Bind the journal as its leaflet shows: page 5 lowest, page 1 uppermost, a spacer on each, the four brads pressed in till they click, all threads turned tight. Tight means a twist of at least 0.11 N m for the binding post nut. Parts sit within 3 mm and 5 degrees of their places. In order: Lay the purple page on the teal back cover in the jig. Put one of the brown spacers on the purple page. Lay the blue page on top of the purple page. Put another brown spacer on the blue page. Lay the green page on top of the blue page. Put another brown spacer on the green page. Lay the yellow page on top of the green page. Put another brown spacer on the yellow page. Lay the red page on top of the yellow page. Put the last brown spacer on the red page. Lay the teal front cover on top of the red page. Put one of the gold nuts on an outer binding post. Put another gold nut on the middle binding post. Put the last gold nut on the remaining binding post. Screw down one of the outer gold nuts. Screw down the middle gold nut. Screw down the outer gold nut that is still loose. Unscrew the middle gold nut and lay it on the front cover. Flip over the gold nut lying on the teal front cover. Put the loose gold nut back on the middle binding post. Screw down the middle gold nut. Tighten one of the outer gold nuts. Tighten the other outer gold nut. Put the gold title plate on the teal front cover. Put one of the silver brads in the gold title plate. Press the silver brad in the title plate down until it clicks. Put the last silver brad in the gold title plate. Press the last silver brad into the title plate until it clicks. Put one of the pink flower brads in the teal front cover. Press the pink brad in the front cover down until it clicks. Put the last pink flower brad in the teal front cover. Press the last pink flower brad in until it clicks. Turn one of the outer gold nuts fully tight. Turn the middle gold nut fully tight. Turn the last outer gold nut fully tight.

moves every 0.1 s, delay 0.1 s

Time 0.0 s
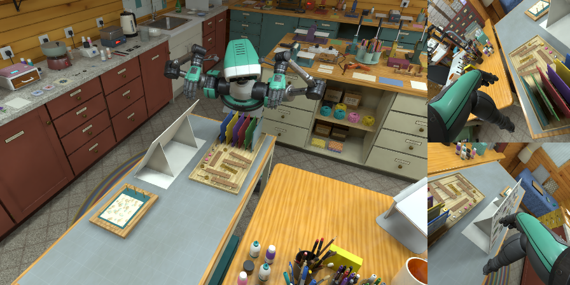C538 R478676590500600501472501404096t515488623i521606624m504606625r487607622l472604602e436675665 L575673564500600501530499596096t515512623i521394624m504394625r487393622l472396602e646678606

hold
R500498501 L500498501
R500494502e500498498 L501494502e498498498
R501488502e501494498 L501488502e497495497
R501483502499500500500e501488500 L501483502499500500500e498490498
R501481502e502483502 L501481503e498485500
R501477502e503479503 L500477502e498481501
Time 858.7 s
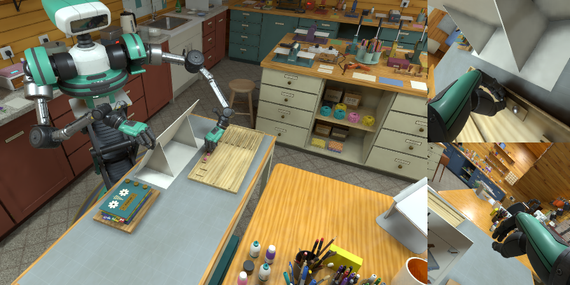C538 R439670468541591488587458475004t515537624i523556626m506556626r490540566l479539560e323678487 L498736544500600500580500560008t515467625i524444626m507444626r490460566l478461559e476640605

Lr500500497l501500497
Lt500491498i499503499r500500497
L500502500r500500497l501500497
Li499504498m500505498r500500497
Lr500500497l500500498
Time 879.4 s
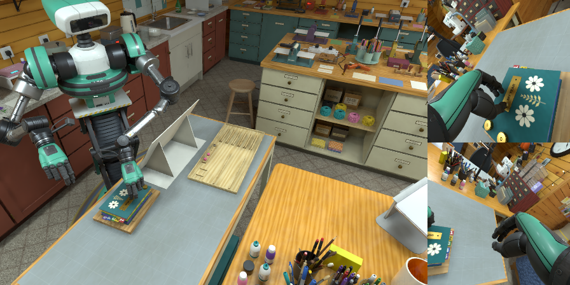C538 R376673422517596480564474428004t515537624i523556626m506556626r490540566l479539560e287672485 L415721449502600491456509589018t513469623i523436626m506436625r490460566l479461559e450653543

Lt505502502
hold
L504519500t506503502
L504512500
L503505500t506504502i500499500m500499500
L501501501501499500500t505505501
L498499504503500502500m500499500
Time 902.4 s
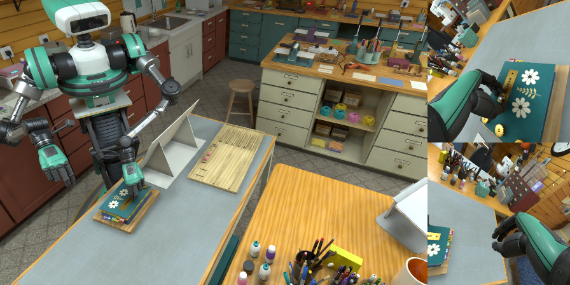C538 R377673421517597480564474427004t515537624i523556626m506556626r490540566l479539560e287672485 L414724453496600500455498589021t515471624i524436625m506435625r490460566l478461560e451653544

hold
Lt500496500i500504500m500505500
Lt500496500i500504500m500505500
Lt500496500i500504500m500505500
Lt500501500i500504500m500499500
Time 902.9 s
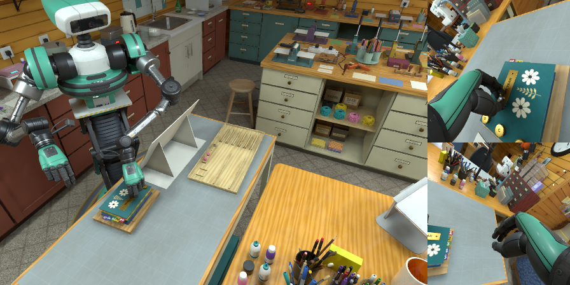C538 R377674421517597480564474427004t515537624i523556626m506556626r490540566l479539560e287672485 L414723453496600500455498589009t515465625i524441625m507441626r490460566l478461560e451653544

Li500504500
Lt500498499i500501500m500501499
Lt500496499m500503499r500500499l501500499
Lr500500498
Lm500502500l500500498
Lr500499498
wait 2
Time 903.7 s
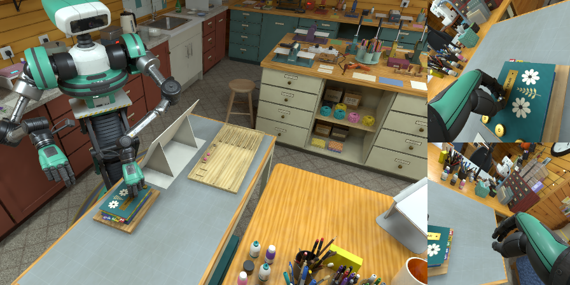C538 R377674421517597480564474427004t515537624i523556626m506556626r490540566l479539560e287672485 L414723453496600500455498589008t515465624i524443625m507442625r490460564l478461558e451653544

L500501500
L500500500
L500499500
L500498500
hold
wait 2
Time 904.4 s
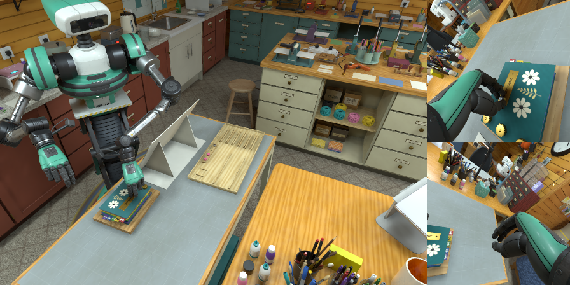C538 R377674421517597480564474427004t515537624i523556626m506556626r490540566l479539560e287672485 L414723453496600500455498589007t515464624i524443626m507442626r490459563l478461558e451653544

hold
Lt500499500
Lm500501500
Lt500501500i500499500m500499500
Lt500502500i500498500m500498500
Lt500502500i500497500m500497500
Lt500503500i500497500m500497500
Lt500506500i500493500m500494500r500500501l500500501
Lt500505500r500500502
Li500496500m500497500
Li500499500l501500501
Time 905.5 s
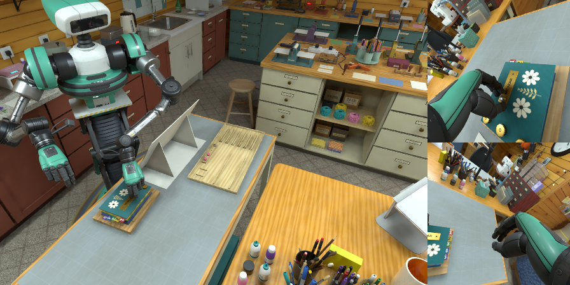C538 R377674421517597480564474427004t515537624i523556626m506556626r490540566l479539560e287672485 L414723453496600500455498589020t515470624i524436625m507435626r490459564l478461558e451653544

L500498500t500502500i500498500m500498499
L502481500501500500500r500501501
L505462499502501501500t500502500e511479500
L513450496504504502500e515471501
L520449495507508502500e515468502
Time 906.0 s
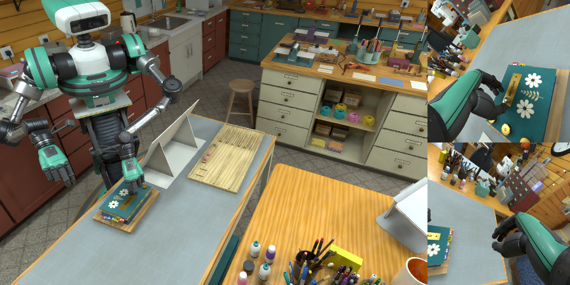C538 R377674421517597480564474427004t515537624i523556626m506556626r490540566l479539560e287672485 L415715453496600501456497590025t515473624i524433625m507433625r490460566l479461559e453650544

L530451495509512504500
L535454496510514505500
L541460500510515507500
L543465505510516508500
L546472512508516510500
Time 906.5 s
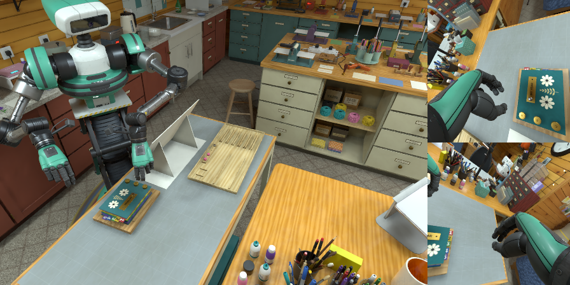C538 R377674421517597480564474427004t515537624i523556626m506556626r490540566l479539560e287672485 L429691452490598516475482595026t515473624i524433625m507433625r490460566l479461559e460637546

L546478517507517511500
L548485524505517512500
L548490530503517512500
L547496536501515511500
L545500539500515510500e514502525
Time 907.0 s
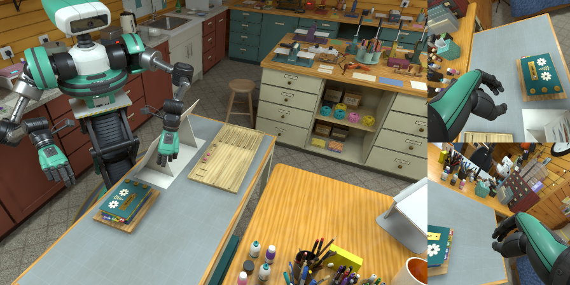C538 R377674421517597480564474427004t515537624i523556626m506556626r490540566l479539560e287672485 L452680461479593530507471595026t515473624i524433625m507433625r490460566l479461559e466635554

L542505542498514509500e515502528
L539509544497513508500
L536513546496511506500
L534514547495510505500
L532517548494510504500
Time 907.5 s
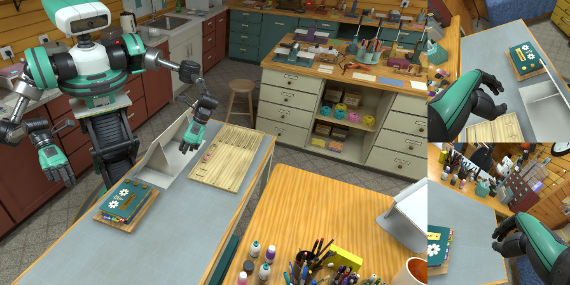C538 R377674421517597480564474427004t515537624i523556626m506556626r490540566l479539560e287672485 L472682483472591531532478592026t515473624i524433625m507433625r490460566l479461559e473638569

L529519549494509503500
L527521549494508501500
L525523549493508499500e505499541
L524525550492508498500
L522526550492507497500
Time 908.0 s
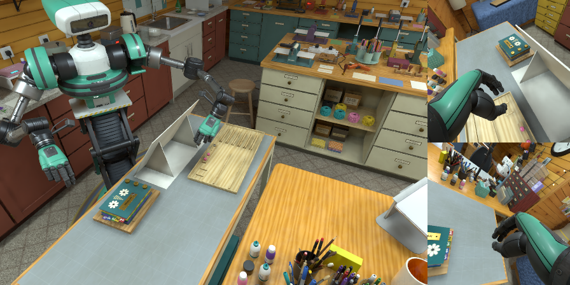C538 R377674421517597480564474427004t515537624i523556626m506556626r490540566l479539560e287672485 L486691507474593524546490588026t515473624i524433625m507433625r490460566l479461559e476641589

L520527549492506496500
L519529549493506495500
L517531549493506494500
L516533548492506493500
L514536546492505492500
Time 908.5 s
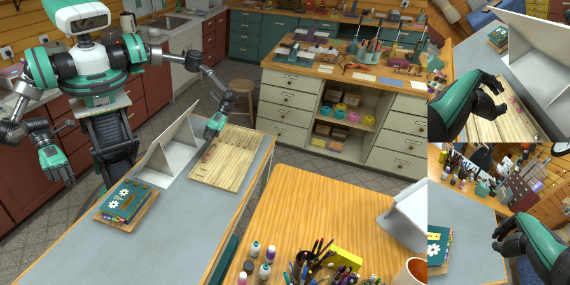C538 R377674421517597480564474427004t515537624i523556626m506556626r490540566l479539560e287672485 L496705531483598514555498583026t515473624i524433625m507433625r490460566l479461559e475639609

L513539544493505492500
L511541542493504492500
L510540538494504492500
L506527525496502494500
L503512510
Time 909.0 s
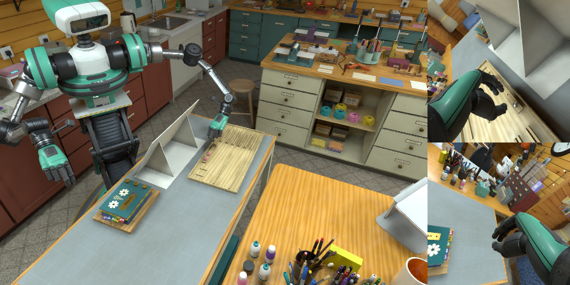C538 R377674421517597480564474427004t515537624i523556626m506556626r490540566l479539560e287672485 L503724552497600502561500579026t515473624i524433625m507433625r490460566l479461559e472636620

hold
hold
hold
hold
hold
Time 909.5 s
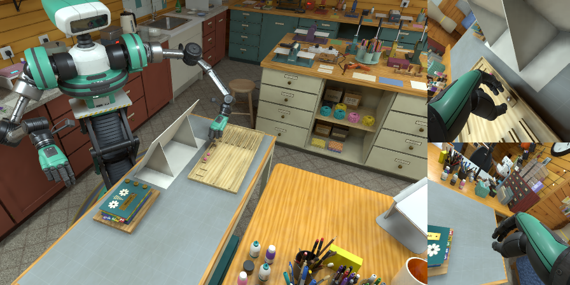C538 R377674421517597480564474427004t515537624i523556626m506556626r490540566l479539560e287672485 L503726555500600500561500579026t515473624i524433625m507433625r490460566l479461559e472636621

L499501499
hold
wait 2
L498511500500501500500
L496520500
L496523499
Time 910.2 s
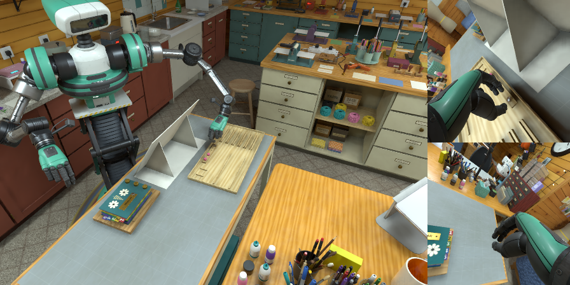C538 R377674421517597480564474427004t515537624i523556626m506556626r490540566l479539560e287672485 L503726554500600500561500579026t515473624i524433625m507433625r490460566l479461559e472636621

L499518499
L499515500
L500513501
hold
L500504500
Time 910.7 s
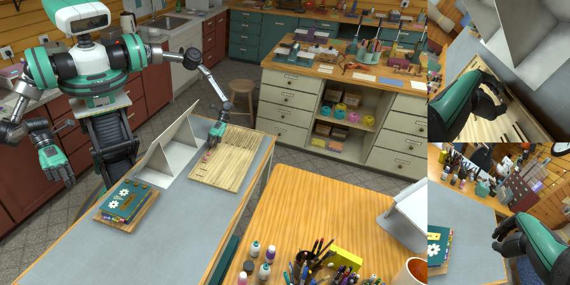C538 R377674421517597480564474427004t515537624i523556626m506556626r490540566l479539560e287672485 L502736554500600500562500578026t515473624i524433625m507433625r490460566l479461559e472641618

hold
Lm499500501
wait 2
L501501500
Lt500495500i500505500m500504500
hold
Li500505500m500505500
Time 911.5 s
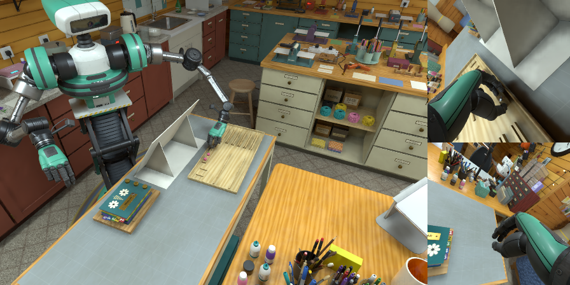C538 R377674421517597480564474427004t515537624i523556626m506556626r490540566l479539560e287672485 L502736554500600500562500578025t515473624i524433625m506434625r490460566l479461559e472642618

Lt500496500i500506500m500504500
Lt500496500m500504500
Lt500496500i499507499m500504500
L501502499t500495500i499507499m500504500
Lt500494499i499507499m500502500
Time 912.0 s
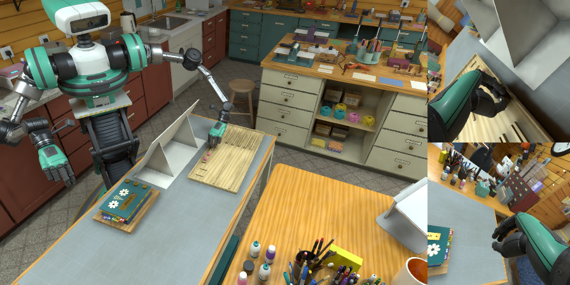C538 R377673421517597480564474427004t515537624i523556626m506556626r490540566l479539560e287672485 L502736554500600500562500578012t515467625i524441626m506441625r490460566l479461559e472642618

Lt500493499i499507499m500499500
Lt500495499i499504499m500502499
Lt501491497i498505497m500506497r500499498l500500499
L501502500t501487495i498508496m500509496r500500497l500500497
Lt501486495m500509496r500500497l501500497
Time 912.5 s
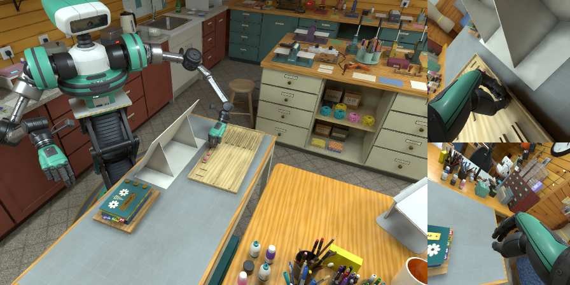C538 R377673421517597480564474427004t515537624i523556626m506556626r490540566l479539560e287672485 L502736554500600500562500578007t515464625i525444626m506441626r490460566l479461559e472642618

Li498508497r500500497
Lt500492497i499503499m500507497r500500497l501499498
Lt500491497r500500497l500500498
Lt500491497m499507497r500500497l500500498
Lr500500497l500500498
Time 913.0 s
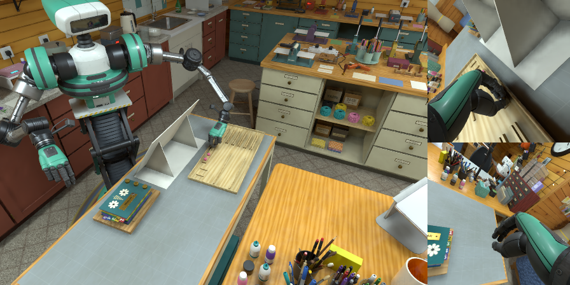C538 R377674421517597480564474427004t515537624i523556626m506556626r490540566l479539560e287672485 L502736554500600500562500578005t516464624i524446625m507442625r490460561l479460555e472642618

hold
Lr500499498l500499498
L500502501
hold
Li499502499r499499499l500499499
Lt500490497i499503499m500507497
Lt500488496m500508496r500499499l500499499
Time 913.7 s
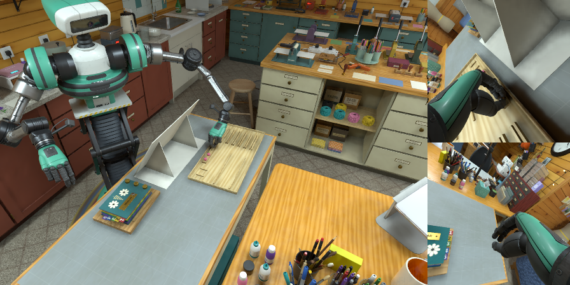C538 R377674421517597480564474427004t515537624i523556626m506556626r490540566l479539560e287672485 L502736554500600500562500578005t515464624i524446625m506442625r490459557l479459552e472642618

L500501500t500487496i499504499m500509496r500498499
L500493500
L500482499t500489497i499503499m500508497
L500468496t500491497i499502499m500507497
L498459491502501501500
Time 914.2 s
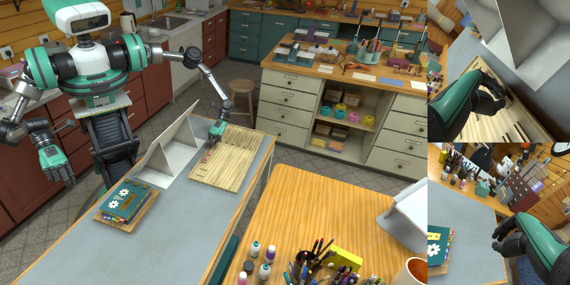C538 R377674421517597480564474427004t515537624i523556626m506556626r490540566l479539560e287672485 L502732554500600500562500578005t515463624i524446625m506442625r490457556l478458551e472640619

L494456481505503503500
L490458470508505504500m499508496
L487461462510505504500e506505480
L485463458510505504500e508508471
L484466456510504504500e508509464
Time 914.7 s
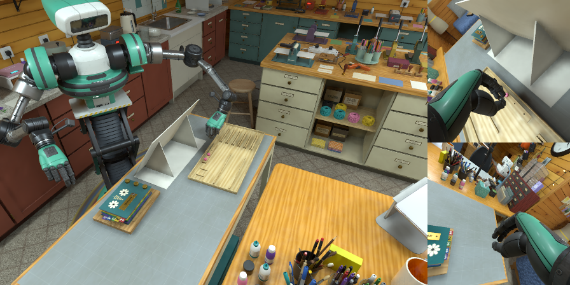C538 R377674421517597480564474427004t515537624i523556626m506556626r490540566l479539560e287672485 L498711542496599512567494574005t515464624i524446625m506442625r490457556l478458551e473636617

L482469455510503503500
L481471454510502501500
L480473453509501500500
L479476452508499500500
L477478452507497499500
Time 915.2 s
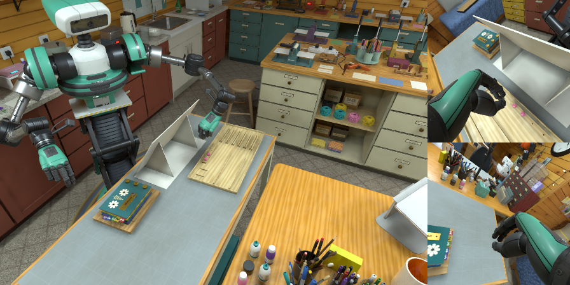C538 R377673421517597480564474427004t515537624i523556626m506556626r490540566l479539560e287672485 L489695520493596528571485569005t515464624i524446625m506442625r490457556l478458551e476641597

L476480452506495497500t499491497i500502500
L475482452505494495500
L473485452503491493500
L471487453501489492500e493492469
L469490454499487491500e493491472
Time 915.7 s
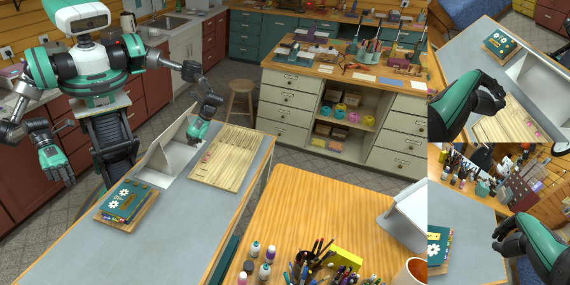C538 R377674421517597480564474427004t515537624i523556626m506556626r490540566l479539560e287672485 L479686498496593536563474573005t515464624i524446625m506442625r490457556l478458551e474641575

L468493454498486491500t499489496m500508496e491494474
L466498456496485490500t499487496i499503499m500509496e491496477
L465502458494484490500
L465505461493483490500
L464508464492483491500m499510495
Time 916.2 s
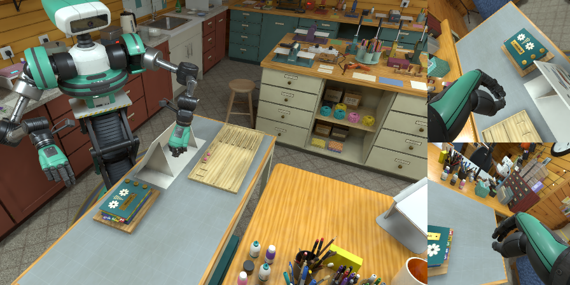C538 R377673421517597480564474427004t515537624i523556626m506556626r490540566l479539560e287672485 L461683473503595532535469588005t515463624i524446625m507442625r490457556l478458551e470638562

L462512465491484492500
L460516465491485493500
L459520467491486494500e484505478
L458522469490488495500e483506479
L458525471490490497500e481509480
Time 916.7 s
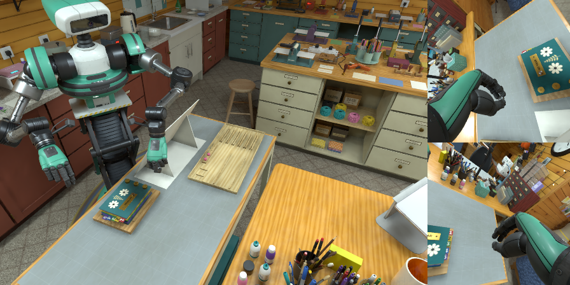C538 R377674421517597480564474427004t515537624i523556626m506556626r490540566l479539560e287672485 L442690455508598521507479597004t515463624i524446625m506442625r490457556l478458551e463641552

L458527472491492499500
L460530473492494500500
L461532475493495502500
L462534476493497503500
L463537478494499504500
